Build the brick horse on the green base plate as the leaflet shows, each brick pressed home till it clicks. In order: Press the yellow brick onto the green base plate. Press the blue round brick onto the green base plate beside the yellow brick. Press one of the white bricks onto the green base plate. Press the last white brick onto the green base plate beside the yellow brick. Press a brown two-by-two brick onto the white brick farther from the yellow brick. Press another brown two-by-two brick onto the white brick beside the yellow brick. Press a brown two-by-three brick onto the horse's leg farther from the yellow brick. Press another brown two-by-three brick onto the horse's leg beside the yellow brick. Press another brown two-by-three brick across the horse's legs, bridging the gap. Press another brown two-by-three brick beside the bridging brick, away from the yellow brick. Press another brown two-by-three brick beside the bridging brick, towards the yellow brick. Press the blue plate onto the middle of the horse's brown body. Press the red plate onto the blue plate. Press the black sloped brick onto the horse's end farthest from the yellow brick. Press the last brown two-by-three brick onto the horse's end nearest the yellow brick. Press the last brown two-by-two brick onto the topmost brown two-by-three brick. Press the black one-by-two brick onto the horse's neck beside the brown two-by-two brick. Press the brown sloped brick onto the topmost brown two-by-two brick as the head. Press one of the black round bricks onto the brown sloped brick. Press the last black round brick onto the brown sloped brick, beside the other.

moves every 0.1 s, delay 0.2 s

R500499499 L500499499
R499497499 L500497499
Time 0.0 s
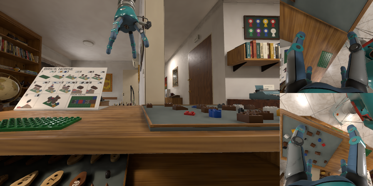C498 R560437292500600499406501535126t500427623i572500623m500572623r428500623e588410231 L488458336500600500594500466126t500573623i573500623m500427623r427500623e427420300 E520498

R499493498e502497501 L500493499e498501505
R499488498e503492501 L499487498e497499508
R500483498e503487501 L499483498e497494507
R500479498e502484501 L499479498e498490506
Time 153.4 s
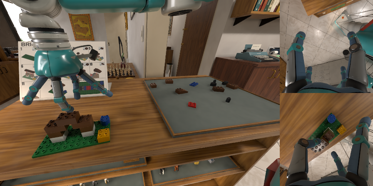C527 R463534307501600501522501403042t500472623i594500611m500528623r404500609e533470334 L401448226501600500581499559126t500573623i573500623m500427623r427500623e386428164 E465528

R555500516499504500500i502500498
R555501517500504500500
R554502517500504500500
R554502517500505499500i502500498
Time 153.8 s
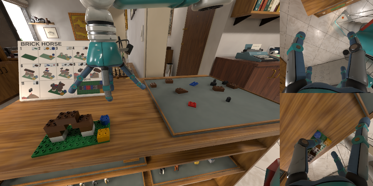C527 R487534315500600500517500401042t500472623i593500612m500528623r404500609e557468339 L401448226501600500581499559126t500573623i573500623m500427623r427500623e386428164 E465528

R554502517500505499500i504500496e555490493
R553502518500505500500
R553503518500505500500
R554504518500505500500
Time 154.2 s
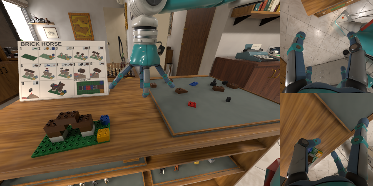C527 R507535321500600500511500401042t500472623i591500613m500528623r404500609e576466338 L401448226501600500581499559126t500573623i573500623m500427623r427500623e386428164 E465528

R554504517500505500500
R554503517500505499500
R554503517500505499500
R554504516500505500500
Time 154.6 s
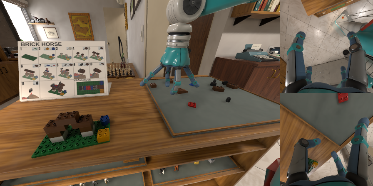C527 R533537330500600500502500400042t500472623i592500612m500528623r404500609e605461326 L401448226501600500581500559126t500573623i573500623m500427623r427500623e386428164 E465528

R554504516500505500500
R555503515500505499500
R555503514500505499500
R555503514501505500500
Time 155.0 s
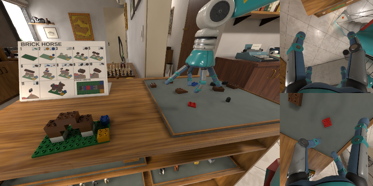C527 R556539338500600500494500400042t500472623i592500612m500528623r404500609e619454312 L401448226501600500581500559126t500573623i573500623m500427623r427500623e386428164 E465528

R555503513500505500500
R555502512500505500500
R555501511500505500500
R556501509500504500500
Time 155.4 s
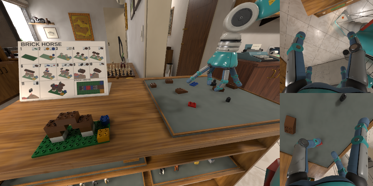C527 R580541344500600500487500401042t500472623i592500612m500528623r404500609e626448301 L401448226501600500581500559126t500573623i573500623m500427623r427500623e386428164 E465528

R556501508501504500500
R556501507501504499500e506497487
R555501506500503499500
R549503504500502500500
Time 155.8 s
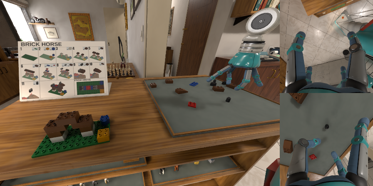C527 R604542348500600500480500402042t500472623i592500612m500528623r404500609e628444294 L401448226501600500581500559126t500573623i573500623m500427623r427500623e386428164 E465528

R542506502500502500500
R529509501
R517510500500501499500
R508508500
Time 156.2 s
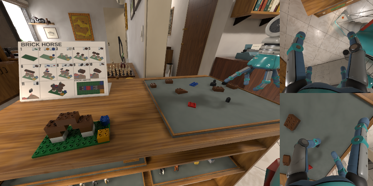C527 R624544349500600500477500403042t500472623i592500612m500528623r404500609e629445293 L401448226501600500581500559126t500573623i573500623m500427623r427500623e386428164 E465528

R503505500
hold
hold
hold
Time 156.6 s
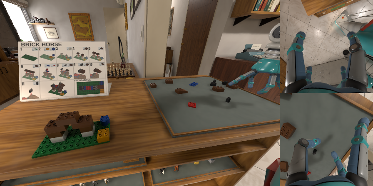C527 R627548349500600500476500403042t500472623i592500612m500528623r404500609e628446295 L401448226501600500581500559126t500573623i573500623m500427623r427500623e386428164 E465528

B500500504
B500500517
R499499500 B500500536
L500499498 B500501552
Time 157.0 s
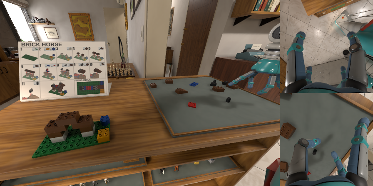C527 R627548349501600500476500403042t500472623i592500612m500528623r404500609e628446295 L401448226501600500581500559126t500573623i573500623m500427623r427500623e386428164 E465528

R498499501 B500502562
B500502565
B500503560
B500505548
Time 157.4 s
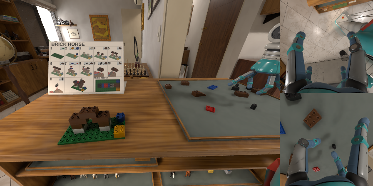C527 R627548350501600500477500403042t500472623i592500612m500528623r404500609e628446295 L401448225501600500581500559126t500573623i573500623m500427623r427500623e386429164 E465528

B500506532
R501498499
R502499498 L501499501
hold
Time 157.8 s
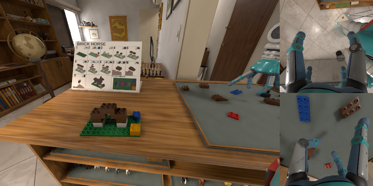C527 R627548350501600500476500403042t500472623i592500612m500528623r404500609e629446295 L401448225501600500581499559126t500573623i573500623m500427623r427500623e386428164 E465528

R501499499
hold
hold
hold
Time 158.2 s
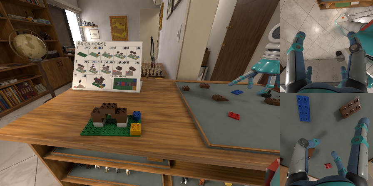C527 R627548349501600500476500403042t500472623i592500612m500528623r404500609e628446295 L401448226501600500581500559126t500573623i573500623m500427623r427500623e386428164 E465528

hold
hold
hold
R506499499 B500500500
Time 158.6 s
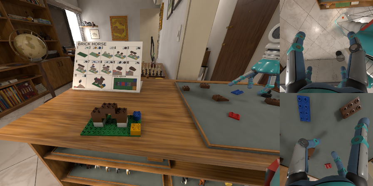C527 R627548349501600500476500403042t500472623i592500612m500528623r404500609e628446295 L401448226501600500581500559126t500573623i573500623m500427623r427500623e386428164 E465528

R513499498500501500500
R522499498500504500500
R530500497500506500500
R538500496500509501500
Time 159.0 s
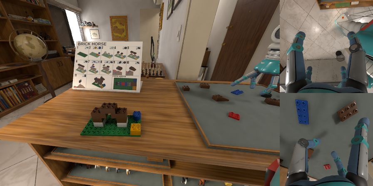C527 R632548349501600500474500403042t500472623i592500612m500528623r404500609e628446295 L401448226501600500581500559126t500573623i573500623m500427623r427500623e386428165 E465528

R542500496500511501500
R540501496500510500500
R535502497500508499500
R526503498500505500500
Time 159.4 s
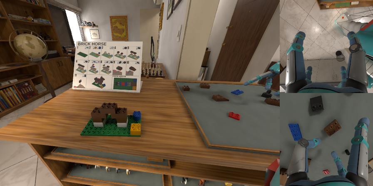C527 R649548347500600500461500408042t500472623i592500612m500528623r404500609e628448296 L401448226501600500581500559126t500573623i573500623m500427623r427500623e386428164 E465528

R516504498500503500500
R508504499
R503503499
hold
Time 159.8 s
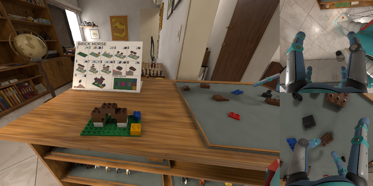C527 R657550347500600500456500410042t500472623i592500612m500528623r404500609e628451299 L401448226501600500581500559126t500573623i573500623m500427623r427500623e386428164 E465528

hold
R500499500
hold
R500501500
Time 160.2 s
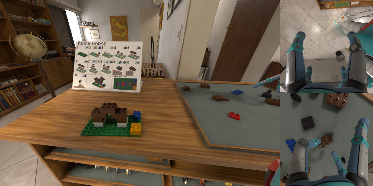C527 R657551347500600500456500410042t500472623i592500612m500528623r404500609e628451299 L401448226501600500581500559126t500573623i573500623m500427623r427500623e386428164 E465528

R501509499500501500500
R502518498
R501520499500501500500
R500516500
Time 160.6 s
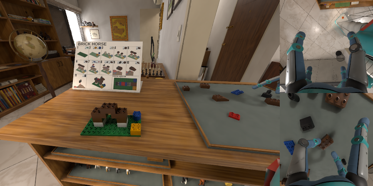C527 R658555346500600500455500411042t500472623i592500612m500528623r404500609e627453302 L401448226501600500581500559126t500573623i573500623m500427623r427500623e386428164 E465528

R500511499
R500507499
hold
R500500500
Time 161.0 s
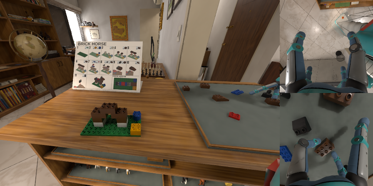C527 R658561346500600500454500411042t500472623i592500612m500528623r404500609e626456305 L401448226501600500581500559126t500573623i573500623m500427623r427500623e386428164 E465528

hold
hold
Rt500504500m500495500
hold
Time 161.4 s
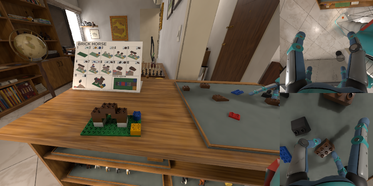C527 R658561346500600500454500411042t500472623i592500612m500528623r404500609e626457305 L401448226501600500581500559126t500573623i573500623m500427623r427500623e386428164 E465528

Rt500504500m500494500
Rt500504500m500494499
Rt500504501m500494500
Rt500504500m500495500
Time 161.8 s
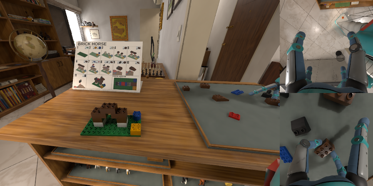C527 R658561346500600500455500411032t500477623i592500612m500522623r404500609e626457305 L401448226501600500581500559126t500573623i573500623m500427623r427500623e386428164 E465528

Rt500501500m500498500
Rt500512494i503500498m500482491r502500502
Rt500523486i501500500m500467477r505500504
Rt500530479i497500502m500460466
